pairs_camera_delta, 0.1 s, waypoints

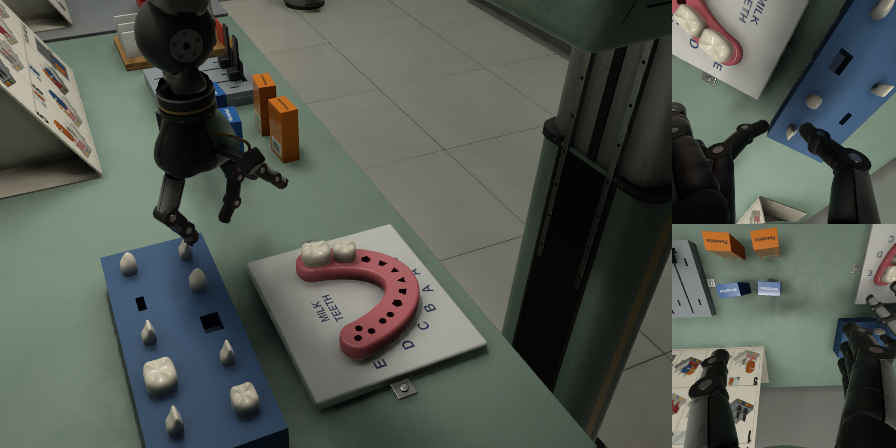R -213 -277 893, 0 79 61, 43 55 -71, 126, tips 0 -75 145, 23 74 147, 0 74 147, -23 74 147. L -152 -4 793, 2 78 62, -65 48 -59, 35, tips 0 27 144, 23 -103 129, 0 -25 147, -23 -98 133. Base. Camera 599, 0 -79 -61

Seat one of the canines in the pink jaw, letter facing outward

R: position x=+0 y=+0 z=+0 index index_x=+0 index_y=+0 index_z=+0 | L: position x=-77 y=+8 z=-10 rotation rx=-0.2 ry=+14.1 rz=+11.9 grip=-1 thumb thumb_x=+0 thumb_y=+1 thumb_z=+0 index index_x=+0 index_y=+0 index_z=+0 middle middle_x=+0 middle_y=+0 middle_z=+0 ring ring_x=+0 ring_y=-4 ring_z=-4 | base forward=-1 left=+0 turn_left=+0.0
